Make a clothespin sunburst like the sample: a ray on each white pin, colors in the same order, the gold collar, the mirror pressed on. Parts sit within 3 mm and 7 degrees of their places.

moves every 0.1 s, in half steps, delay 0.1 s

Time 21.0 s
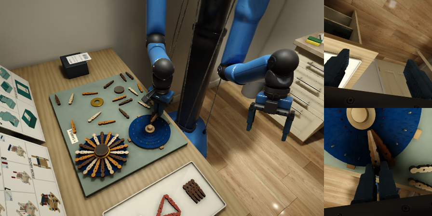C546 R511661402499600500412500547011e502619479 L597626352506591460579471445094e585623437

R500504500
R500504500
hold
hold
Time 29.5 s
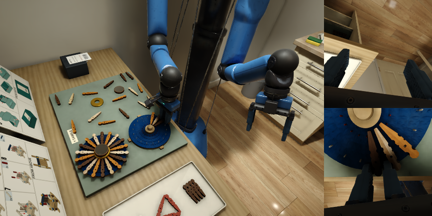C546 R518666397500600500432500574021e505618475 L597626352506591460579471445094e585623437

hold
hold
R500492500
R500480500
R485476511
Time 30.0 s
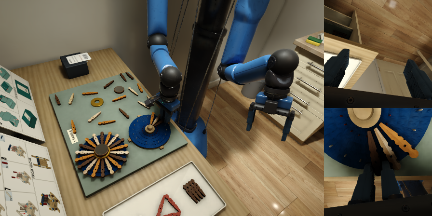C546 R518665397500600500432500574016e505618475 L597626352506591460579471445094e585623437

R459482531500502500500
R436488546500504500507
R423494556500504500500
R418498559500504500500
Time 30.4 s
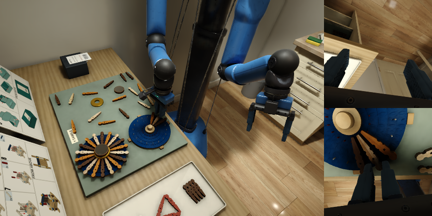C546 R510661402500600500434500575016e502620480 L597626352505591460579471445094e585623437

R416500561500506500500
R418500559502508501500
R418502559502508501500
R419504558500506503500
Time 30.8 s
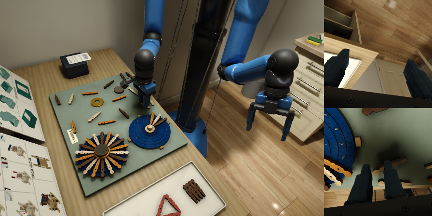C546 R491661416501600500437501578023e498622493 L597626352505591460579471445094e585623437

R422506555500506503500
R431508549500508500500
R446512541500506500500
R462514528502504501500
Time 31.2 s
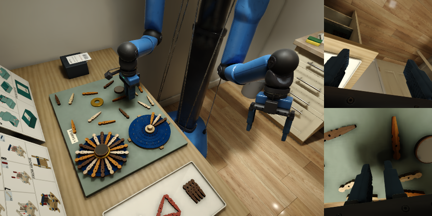C546 R474662428501600499441501581023e498623502 L597626352505591460579471445094e585623437

R477514515502504501500
R491510505
R496504502
hold
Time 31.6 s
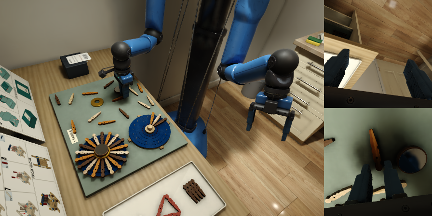C546 R469665432501600500444500583023e499623504 L597626352506591460579471445094e585623437

hold
hold
R502508501
R502518501500498500500
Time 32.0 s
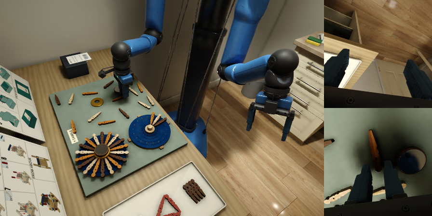C546 R468665432500600500444500583023e499623504 L597626352506591460579471445094e585623437

R502518501
R502512501
hold
hold
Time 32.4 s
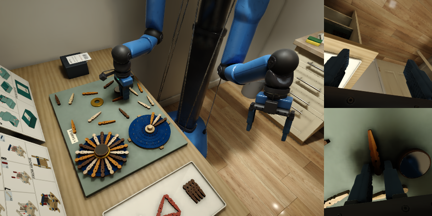C546 R469669433500600500443500582023e499623505 L597626352506591460579471445094e585623437

R500500500499500502477
hold
R500500500500500500500
hold
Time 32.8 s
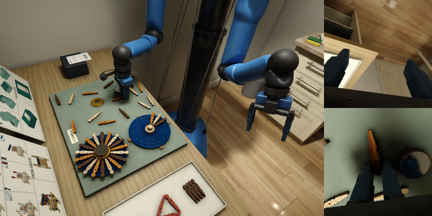C546 R469669433500600500443500582013e500623505 L597626352506591460579471445094e585623437

hold
hold
R500496500
R501486498
R508474494
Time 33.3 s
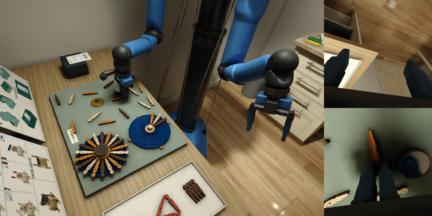C546 R469668432500600500443500582011e499623505 L597626352506591460579471445094e585623437

R533468475500502500500
R558468455500504500500
R575476440501506498500
R583488434501508498500
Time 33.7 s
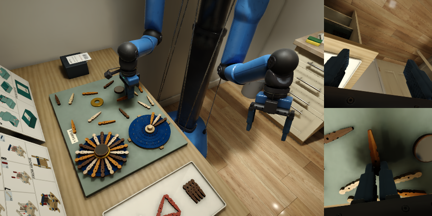C546 R478662425499600500445500583011e498623501 L597626353506591460579471445094e585623437

R586494433498510499500
R586498433498510499500
R586500433498510499500
R587500432498510499500
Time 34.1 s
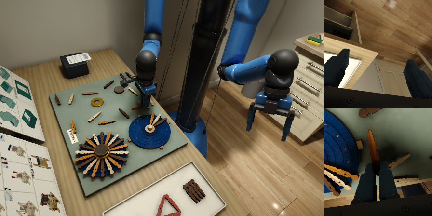C546 R497660410499600500451500587011e499622489 L597626352506591460579471445094e585623437

R583500434498510499500
R579500435500510500500
R567502447501510498500
R553502458498510499500
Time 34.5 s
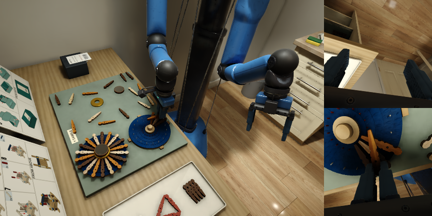C546 R515661396499600501458499591011e503618475 L597626352506591460579471445094e585623437

R536504472498506499500
R520504485498504499500
R508504494
R501504498
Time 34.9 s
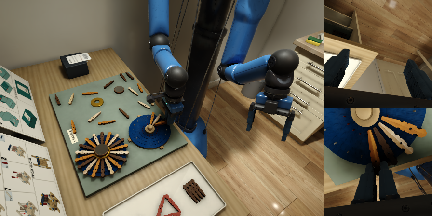C546 R522662391500600500462500592011e507615468 L597626352506591460579471445094e585623437

R500504500
hold
hold
hold
R500502500500498500500
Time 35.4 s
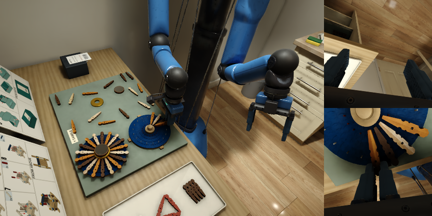C546 R522662390500600500462500592011e507615468 L597626352506591460579471445094e585623437

R500506500
R500508500
R500510500
R502512501
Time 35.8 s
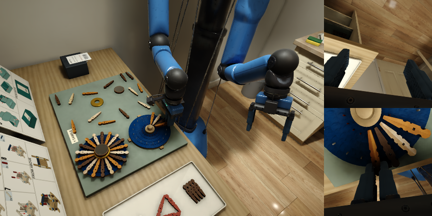C546 R522664390500600500461500592011e507615468 L597626352506591460579471445094e585623437

R502512501
R500508500
hold
hold
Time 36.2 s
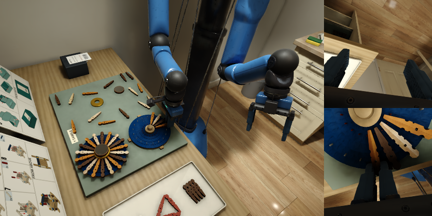C546 R522666390500600500461500592011e507615469 L597626352506591460579471445094e585623437

R499500502500500500510
R499500502500500500505
hold
hold
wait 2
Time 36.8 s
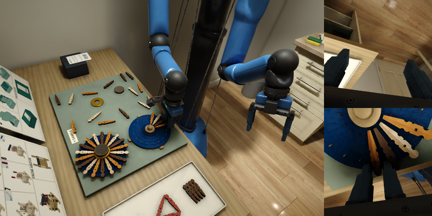C546 R522666391500600500461500592021e507615469 L597626352506591460579471445094e585623437

R500498500
R500486500
R497474503
R481466520500508500500
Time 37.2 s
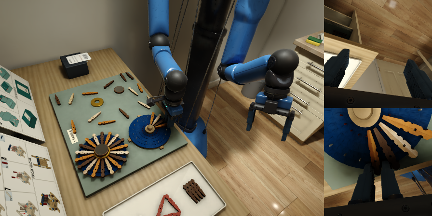C546 R522665391500600500461500592016e507615469 L597626352506591460579471445094e585623437

R462466544501520498505
R445476561500540500500
R433490572500560500500
R433504572500568500500
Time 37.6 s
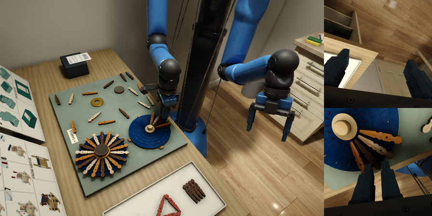C546 R514658399500600499477501597016e503618476 L597626352505591460579471445094e585623437

R438514566502570501500
R451522553503570500500
R465528536501566498500
R481526520502552501500
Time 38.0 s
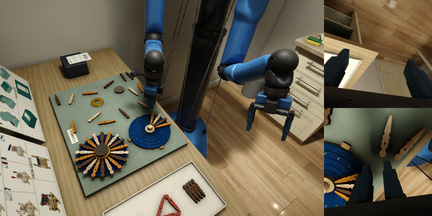C546 R501661413500600500530500596021e500622491 L597626353506591460579471445094e585623437

R492518509500534503500
R497510503500516500500
R500502500500504500500
hold
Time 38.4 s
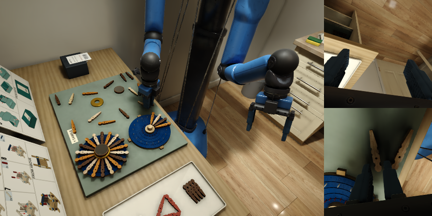C546 R498665416500600500555500583021e499622495 L597626352506591460579471445094e585623437

R500500500500500500500
R500502500
R501510498
R504516498
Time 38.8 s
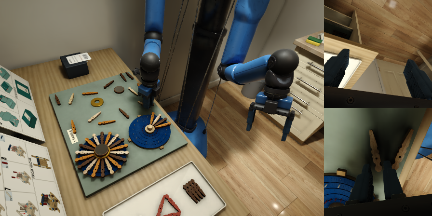C546 R498665416500600500556500583021e499622494 L597626352506591460579471445094e585623437

R503516500
R500512500500502500479
R500506500
R500500500500500500500
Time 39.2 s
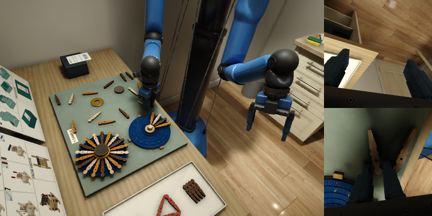C546 R499669416500600500556500583021e499622495 L597626352506591460579471445094e585623437

hold
hold
R500500500
R500498500
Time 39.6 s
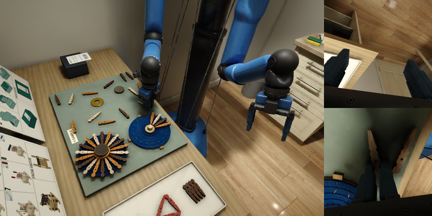C546 R499669416500600500556500583011e499622495 L597626352506591460579471445094e585623437

R501486498
R505472494500498500500
R523464472500490500500
R540462448500480500500
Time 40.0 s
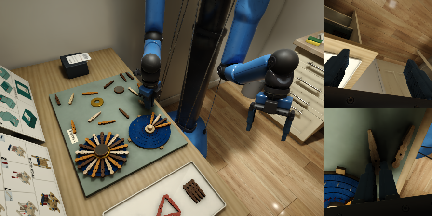C546 R500665414500600500555500584011e499622494 L597626353506591460579471445094e585623437

R554476428500468500500
R563492417500462500500
R563498417500460500500
R559500422498458499500
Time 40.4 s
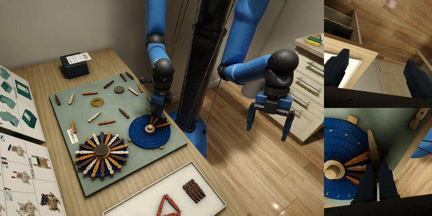C546 R512660398499600500532500595011e502619478 L597626352506591460579471445094e585623437

R550500435498458499500
R539502449498460499500
R525504466498470499500
R514506480500480500500
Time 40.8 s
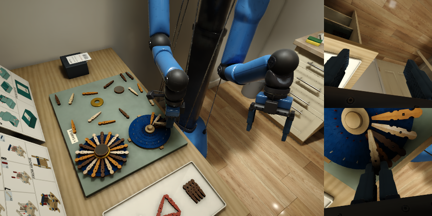C546 R522661385500600500502500600011e507613463 L597626352506591460579471445094e585623437

R506504492500490500500
R501504498
R500504500
hold
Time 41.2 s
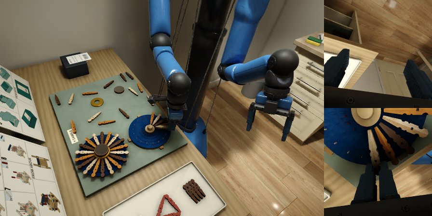C546 R523662383500600500496500600011e508611461 L597626352506591460579471445094e585623437

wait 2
R502504501
R502506501500498500500
R500508503
R499510502
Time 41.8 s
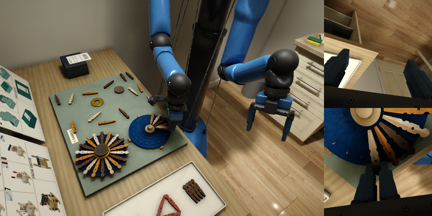C546 R524663383500600500495500600011e508611461 L597626352506591460579471445094e585623437

R500512500
R500512500
R500508500
hold
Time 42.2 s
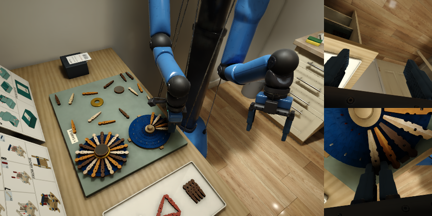C546 R524666383500600500495500600011e508611461 L597626352506591460579471445094e585623437

hold
R500502500500500500510
R500502500500500500505
hold
hold
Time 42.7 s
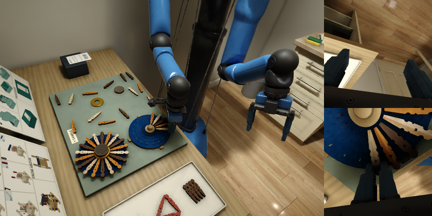C546 R524666383500600500495500600012e508611461 L597626353506591460579471445094e585623437

R500500500
hold
hold
hold
R500492500
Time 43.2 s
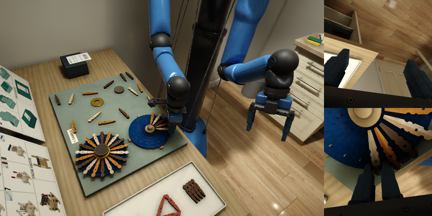C546 R524666383500600500495500600016e508611461 L597626352506591460579471445094e585623437

R500480500
R490474518500502500500
R473480548500504500500
R458490574500508500507
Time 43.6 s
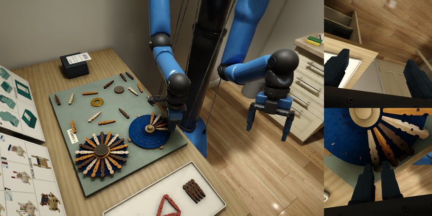C546 R523662384500600500496500600016e508612463 L597626352506591460579471445094e585623437

R449496587500514500500
R445498595500520500500
R445500595502524501500
R448500592502528501500
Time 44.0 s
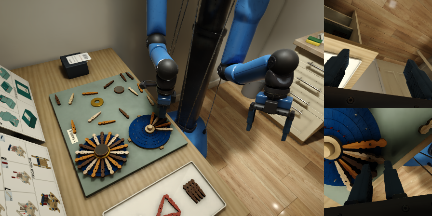C546 R512661403500600499506501600023e503620480 L597626353505591460579471445094e585623437

R446500591500532500500
R445502592500532500500
R447502593503532500500
R447500593503532500500
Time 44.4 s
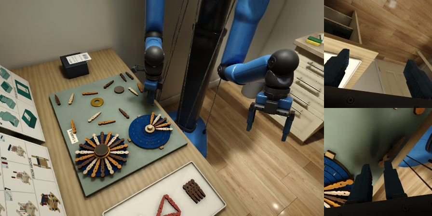C546 R500661423500600499528501596023e499623501 L597626352505591460579471445094e585623437

R445500592502532501500
R445502592500532503500
R448502592502532501500
R449502590500532500500
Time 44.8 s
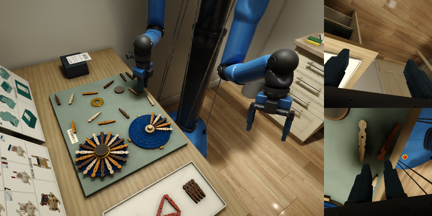C546 R488661444500600500551500586023e502622520 L597626352505591460579471445094e585623437

R447506586500530500500
R452510577502528501500
R462512562502524501500
R474514544502516501500
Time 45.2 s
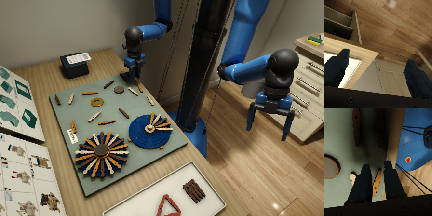C546 R478662463501600499570500572023e514618533 L597626353505591460579471445094e585623437

R484516526500510503500
R490512512502506501500
hold
hold
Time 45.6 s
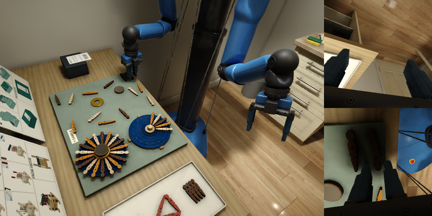C546 R474665470500600500576500565023e520616534 L597626352505591460579471445094e585623437

hold
R503510500499502502500
R506518499
R503516500500502500500
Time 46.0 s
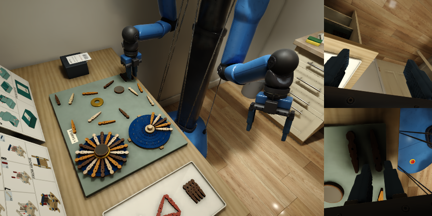C546 R474666470500600500577500564023e520616534 L597626352506591460579471445094e585623437

R500512500
hold
R500502500
R500500500500500500477
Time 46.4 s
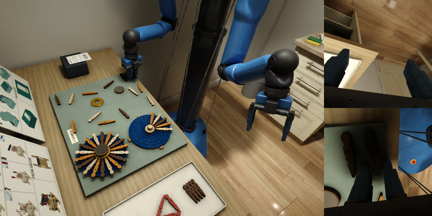C546 R474669470500600500577500564023e520616534 L597626352506591460579471445094e585623437

hold
hold
hold
hold
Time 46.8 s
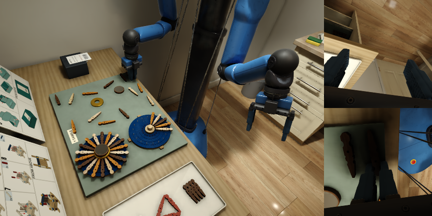C546 R474669470500600500577500564011e520616534 L597626352506591460579471445094e585623437

hold
R500496500
R500486500
R502472494
R512456476500498500500
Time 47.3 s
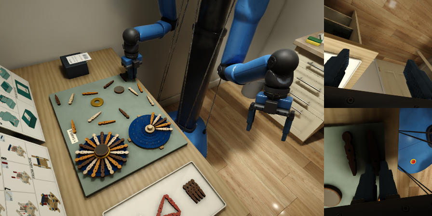C546 R474667469500600500577500564011e520616534 L597626352506591460579471445094e585623437

R524446455500496500500
R536456431500492500500
R544472415501490498500
R548490407500488497500
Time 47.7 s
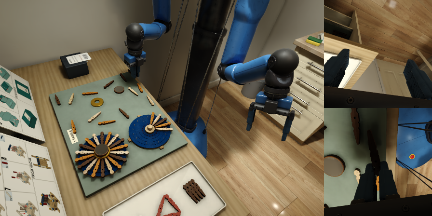C546 R480657458499600500574501567011e511619531 L597626353506591460579471445094e585623437

R549504406498484499500
R549508406500482500500
R549506406500482500500
R547504404498482499500
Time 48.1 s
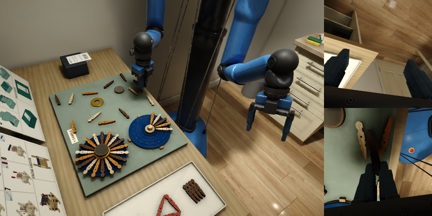C546 R491657437499600500566500576011e501623515 L597626352506591460579471445094e585623437

R547500404498482499500
R547494404500482497500
R549490406500484497500
R548492407498484499500
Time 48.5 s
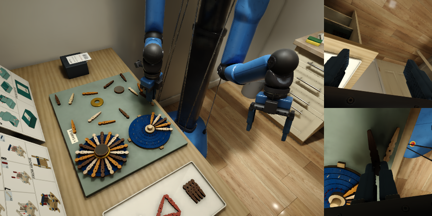C546 R502657416500600500555500584011e500622494 L597626352506591460579471445094e585623437

R548496407499482502500
R549498406500482500500
R548498407498482499500
R545502410498482499500
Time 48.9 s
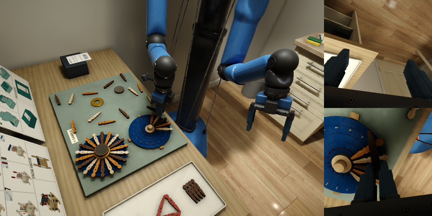C546 R513656395500600501543499590011e503617474 L597626352506591460579471445094e585623437

R543506416498484499500
R535514433498488499500
R525522451497490500500
R513524472497492500500
